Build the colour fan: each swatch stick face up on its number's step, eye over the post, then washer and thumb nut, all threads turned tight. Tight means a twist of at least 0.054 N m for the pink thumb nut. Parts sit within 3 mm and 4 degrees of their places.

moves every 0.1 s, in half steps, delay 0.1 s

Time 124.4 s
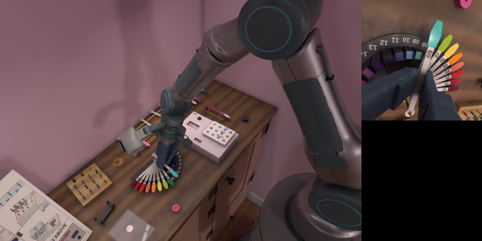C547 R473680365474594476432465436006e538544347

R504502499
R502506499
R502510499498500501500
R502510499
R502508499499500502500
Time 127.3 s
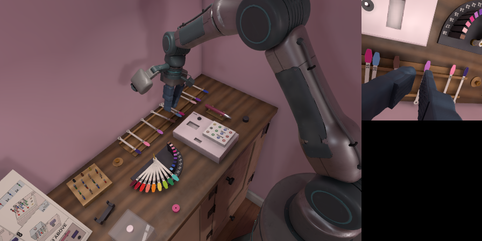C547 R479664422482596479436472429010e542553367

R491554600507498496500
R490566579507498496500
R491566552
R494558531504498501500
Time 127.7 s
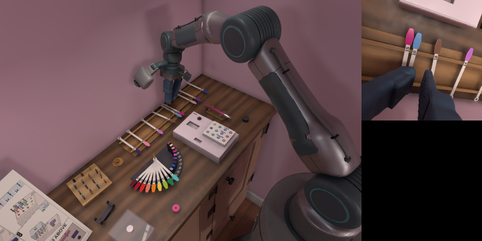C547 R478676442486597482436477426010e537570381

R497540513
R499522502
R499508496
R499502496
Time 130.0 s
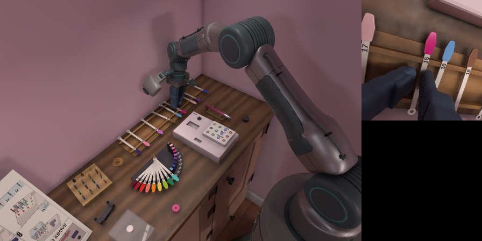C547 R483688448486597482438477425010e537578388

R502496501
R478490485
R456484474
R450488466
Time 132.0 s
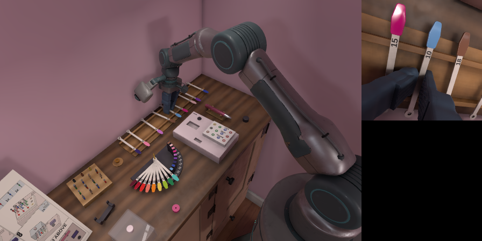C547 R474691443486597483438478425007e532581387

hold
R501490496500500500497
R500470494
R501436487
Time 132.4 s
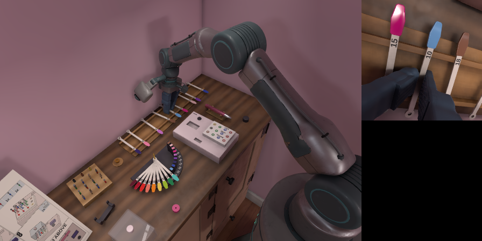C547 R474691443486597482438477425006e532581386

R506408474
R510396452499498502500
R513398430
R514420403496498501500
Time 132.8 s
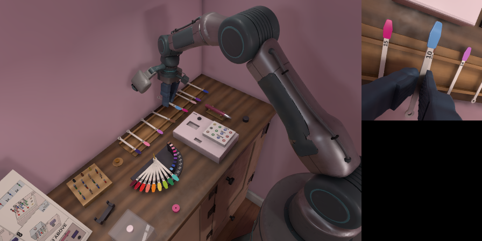C547 R476673436484597482438476425006e536569380

R512444381494498502500
R511472367494496502500
R507488362494496502500
R504498358494496502500
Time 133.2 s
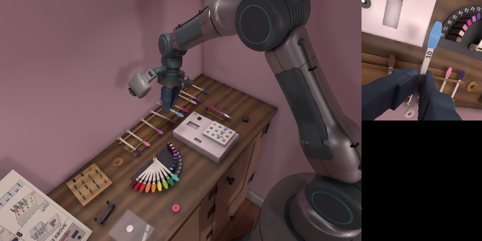C547 R478663412483597480440474424006e542552365

R498498358495496503500
R493498361495496503500
R490502368493496504500
R489514387
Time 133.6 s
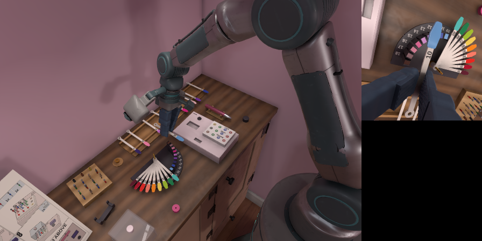C547 R477663383482596477442471424006e545543350

R489528410494498502500
R490542439
R494550460
R497542480499500502500
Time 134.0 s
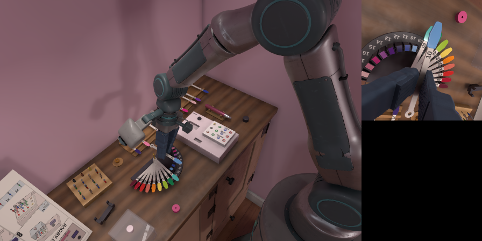C547 R475670367482595474443468424006e543541344

R500526494
hold
R502500499
hold
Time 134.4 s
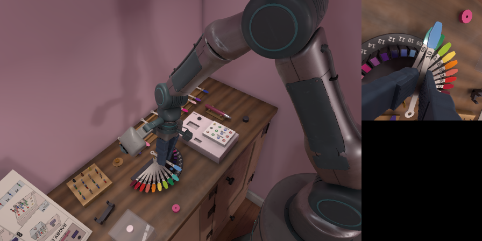C547 R475675365481595474444467424006e540543345

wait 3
R502498501
hold
R502498501
hold
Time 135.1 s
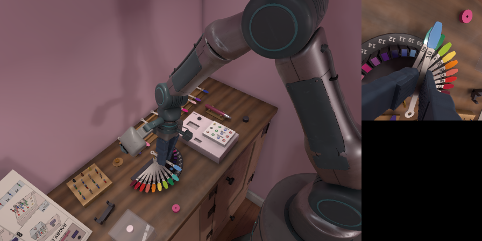C547 R475675366481595474444467424006e540543346

hold
R504500501498500501500
R505502503496500501500
R505506505497498503500
R505508503497498503500
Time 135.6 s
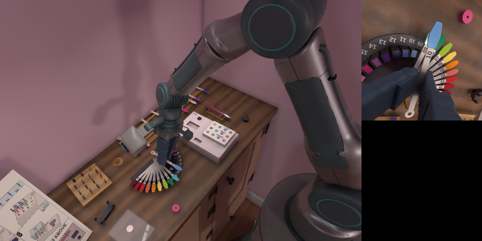C547 R475676366480594472444466425006e539544346

R504508501
R502508499
R502508499
R501508498
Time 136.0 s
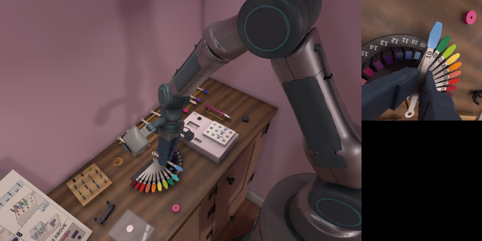C547 R476678366480593471445464425006e539545348

R502504499
R502502499
R502502499
R501502498
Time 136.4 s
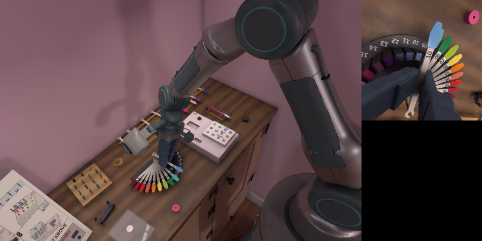C547 R476679367480593471445464424006e538545349

hold
hold
R502498499
hold
R502502499
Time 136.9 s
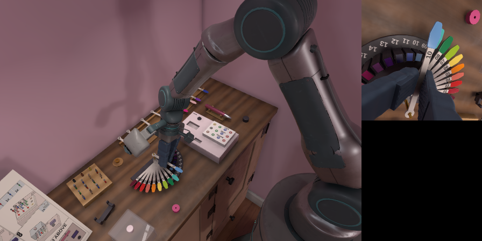C547 R476680366480593471445464424006e537546349

R502506499
R502510499498500501500
R502510499497500503500
R502508499
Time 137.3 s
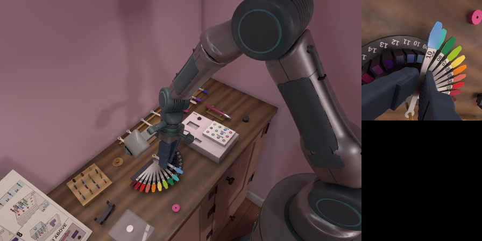C547 R475682366479593470445464425006e537547350

R502502499498500501505
R502498499500500500500
R502498499
hold
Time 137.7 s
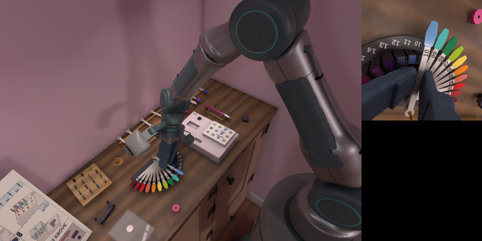C547 R475683366479593469445462425011e536547351

hold
hold
R502484499
R502468499
R504440499
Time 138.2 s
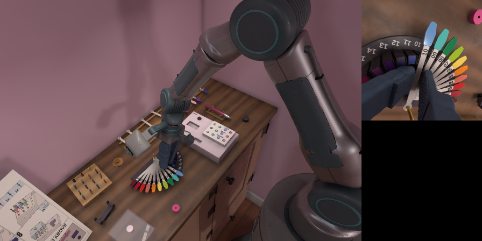C547 R475682366479593469445462425011e536547350

R505420505
R513418519
R520434536501500498500
R530462558501502498500
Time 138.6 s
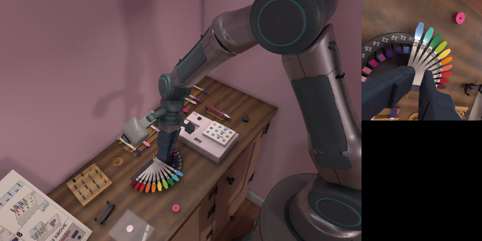C547 R477668368478593470445463425011e544541346

R539482577501502498500
R549496599503502497500
R552498612
R552498621505502497500
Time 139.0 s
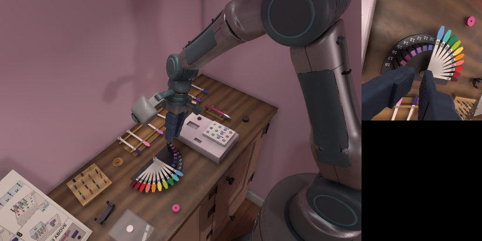C547 R484663384479594471444465425011e548541350

R551498625505502497500
R548500626505502497500
R545500625505502497500
R539500626507502494500
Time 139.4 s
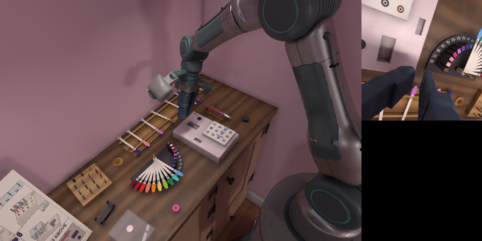C547 R494663409480594473442467425011e551546363

R537498627
R533500628505502497500
R532500628507502496500
R528502629507502496500
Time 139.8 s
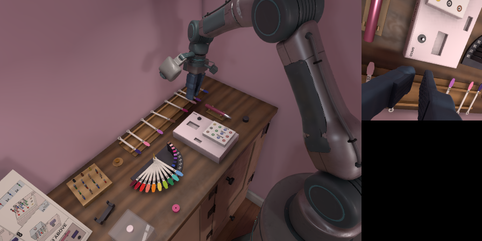C547 R502663436483596476441470425011e552556377

R523506628507502496500
R520520625
R516534616506502498500
R513554598506502498500
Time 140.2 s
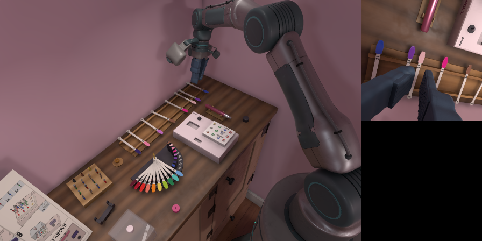C547 R507665463485597479439474425011e552573392

R508564577506502498500
R503566551
R499558529
R499540511
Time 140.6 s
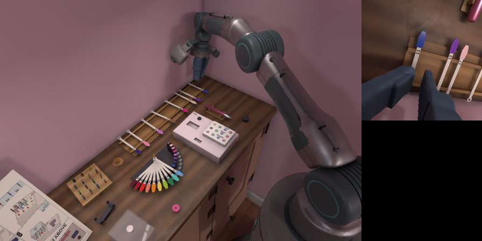C547 R509677481486597481438476425011e551597404

R499524502
hold
R501502496
hold
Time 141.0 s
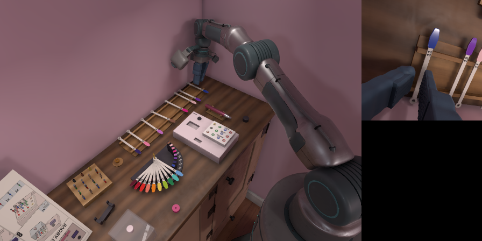C547 R509684483486597482438477425011e551603406

hold
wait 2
R500498494
R500498492
R500496492
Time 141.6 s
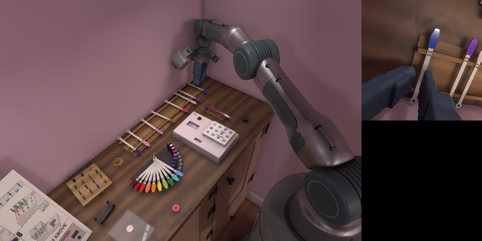C547 R509684483485597482438477425011e551603406

hold
hold
hold
R509502487
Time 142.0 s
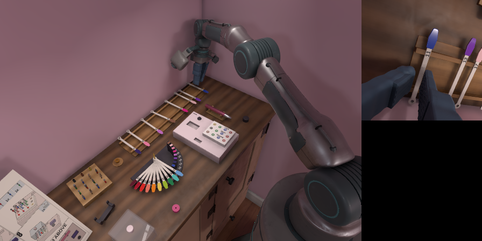C547 R509684482485597482438477425011e551602406

R515508479
R521510476502502499500
R521510478
R513510486
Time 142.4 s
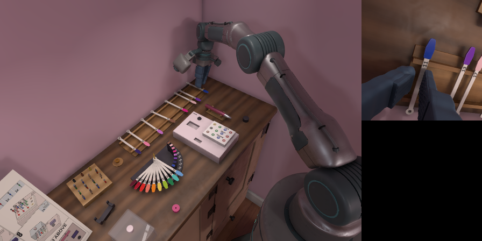C547 R512686479485597483438478425011e552596404

R505510495
R499508498
R501502496
R503500487
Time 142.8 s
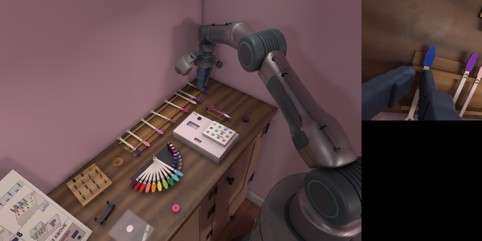C547 R513688478486597483438478425011e553594404

R505500478
R503500481
R501498489
R499492496
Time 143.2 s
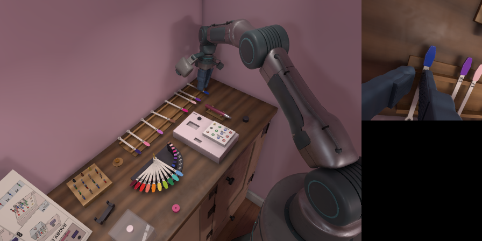C547 R514688476485598483437478425011e553591403

R496484499
R479476516
R465474532
R471484524
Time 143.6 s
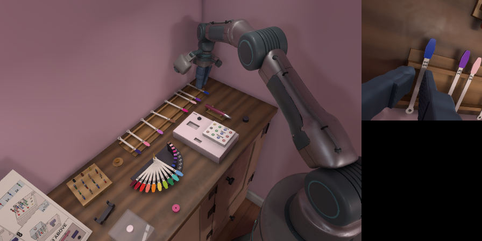C547 R511685478486597483437478425011e552592403

hold
hold
hold
R495506487
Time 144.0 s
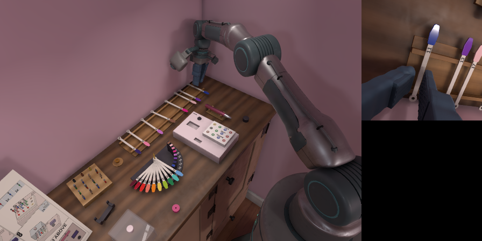C547 R508684481486597483437478425011e550599405

R488514478
R489518480
R496516491500500500500
R501520496
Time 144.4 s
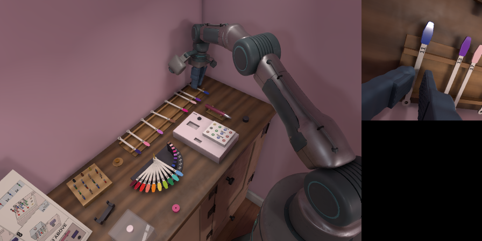C547 R506687478486598483438478425011e549597404

R501518498
R501516498
R501512496
R501508496
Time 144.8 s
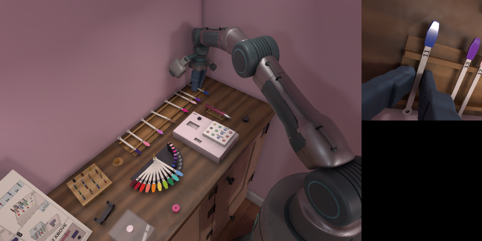C547 R507691478486597483438478425011e549599404

hold
R501502496500500500496
hold
hold
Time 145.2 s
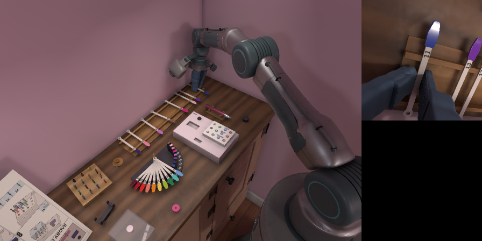C547 R507691478486597483438478425007e549600405

hold
hold
R501502496500500500497
hold
hold
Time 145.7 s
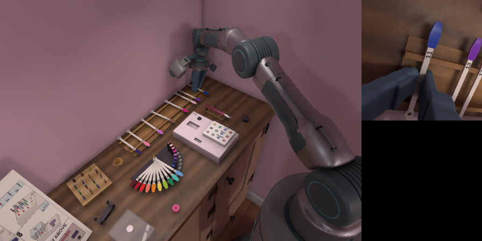C547 R507691478486597483438477425006e549600405

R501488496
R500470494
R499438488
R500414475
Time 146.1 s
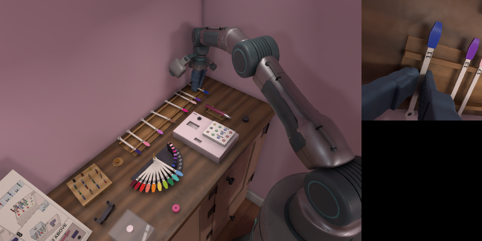C547 R507689478486597482437477425006e549599404

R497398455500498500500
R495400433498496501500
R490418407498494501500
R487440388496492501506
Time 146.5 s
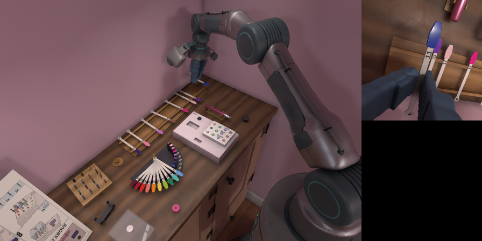C547 R506671470485597482438477425007e550581397

R481466371494490502500
R477486365494490502500
R475498364494492502500
R473498364496492501500
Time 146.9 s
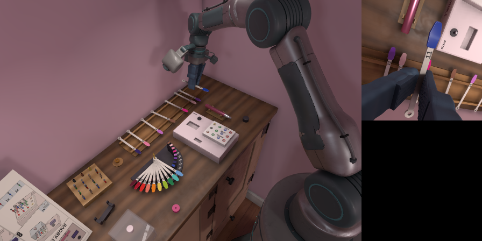C547 R503663446486597480443475421007e551560381

R469496365496492501500
R465496365494490502500
R461498366495490503500
R459498368495492503500
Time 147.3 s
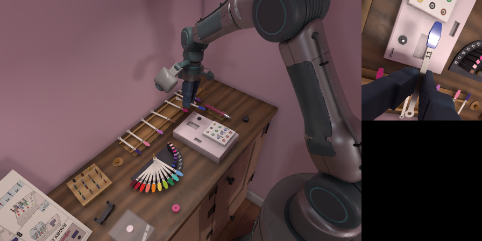C547 R496663418486596477448473419006e550549366

R455498369495492503500
R451498370494492502500
R449500375495492503500
R451504385495492503500
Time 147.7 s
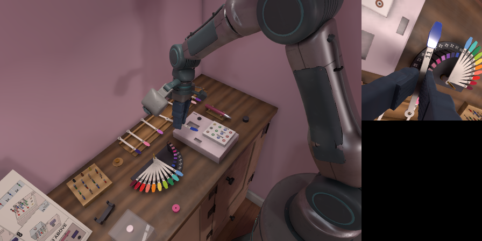C547 R487663392486595474454470416006e548543353

R458516403497492503500
R465530422497494503500
R474542447
R483548467
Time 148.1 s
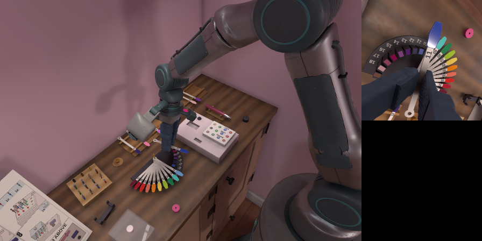C547 R479667371486595471459468415006e543541346

R492538486498500501500
R498524494
R502510499
hold
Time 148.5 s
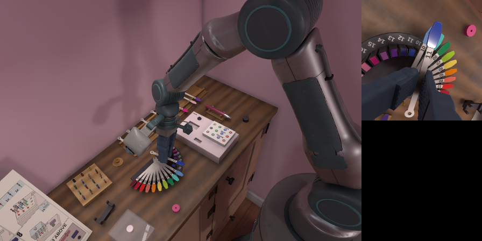C547 R476675367486594470459467415006e538545347

hold
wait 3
R502498501
R503498503
hold
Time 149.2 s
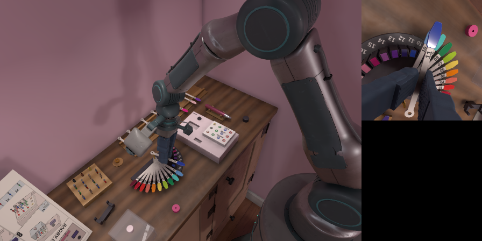C547 R476675367486594470459467415006e538545348

hold
hold
R502498499504500499500
R502502501512500497500
R505504503517500494500
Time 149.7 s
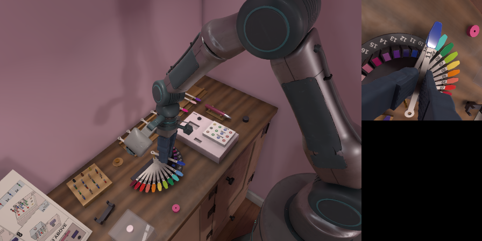C547 R476675368487595472459469414006e538545348

R505506505519500493500
R503506505517500494500
R503508503
R502508499
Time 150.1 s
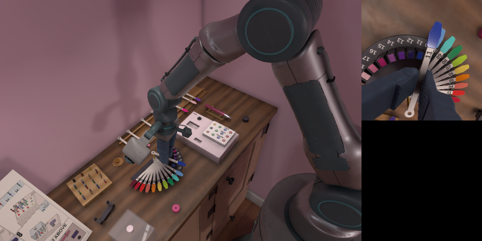C547 R477677369491598483458481411006e538544344

R502508499
R502506499
R502504499
R502504499
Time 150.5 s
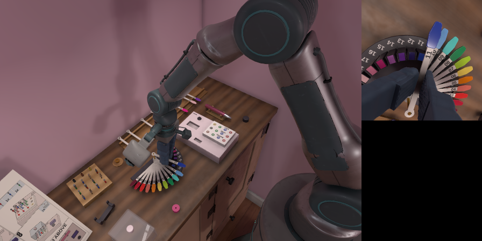C547 R477679369492598483458481411006e536545345

R502502499
R502502499
hold
hold
